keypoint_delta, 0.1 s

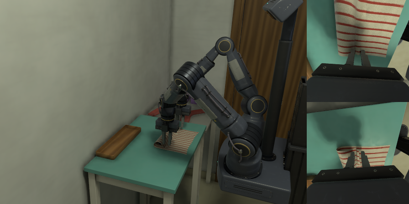R 161 710 1494, 0 100 0, 93 0 -37, 19. L 78 710 1289, 0 100 0, 93 0 -37, 19. Base. Camera 744, 1 36 93, 100 -1 0

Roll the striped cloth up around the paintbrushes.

R518496492495499503508499498 L519496492507500497494501503 B500500500
